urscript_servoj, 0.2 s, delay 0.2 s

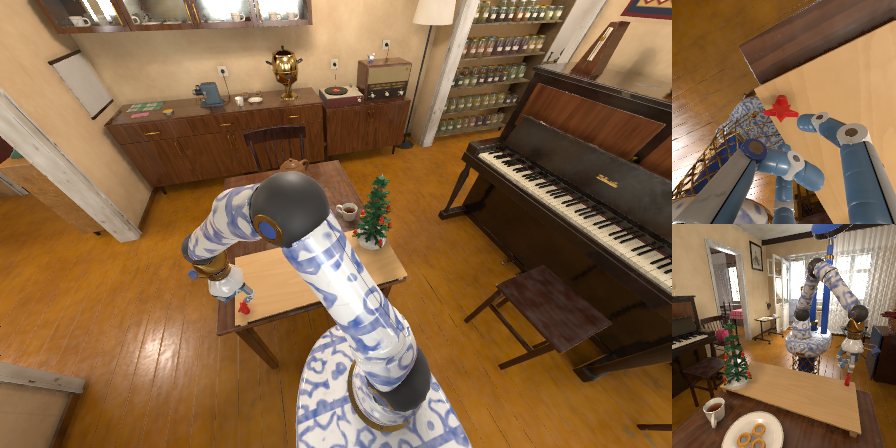R joints -32 31 15 104 -11 46 109, 392 314 132, 0 -1 -100, 56 -83 1, 35, tips 0 28 102, 21 12 146, -22 12 147. Torso joints 514. Base. Head -18 47. Camera 16 127 779, 65 -21 -73, -31 -95 0
servoj([-0.5575, 0.5471, 0.2604, 1.8204, -0.1958, 0.8047, 1.8966])
rq_move(191)
set_thumb([0.000, 0.028, 0.102])
set_index([0.021, 0.012, 0.146])
set_middle([-0.022, 0.012, 0.147])
set_torso([0.514])
set_base([0.000, 0.000, 0.0000])
set_head([-0.3133, 0.8198])

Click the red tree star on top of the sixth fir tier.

servoj([-0.5628, 0.5536, 0.2614, 1.8174, -0.1946, 0.7963, 1.9007])
set_thumb([0.000, 0.029, 0.103])
set_middle([-0.021, 0.012, 0.147])
